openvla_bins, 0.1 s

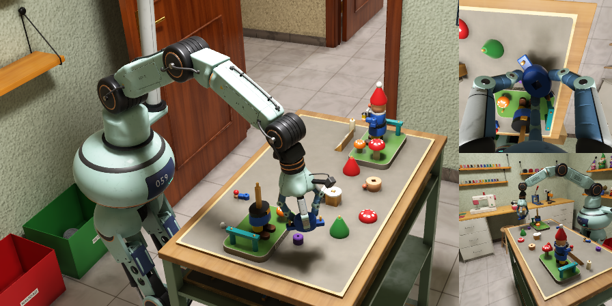R 191 165 1606, 24 85 46, -82 43 -38, 46, tips 0 -31 146, 27 16 146, -26 15 146. Base. Camera 1126, -9 -85 -52

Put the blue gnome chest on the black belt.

115 110 128 126 107 115 57 128 128 128 128 128 128 128 128 128 128 128 128
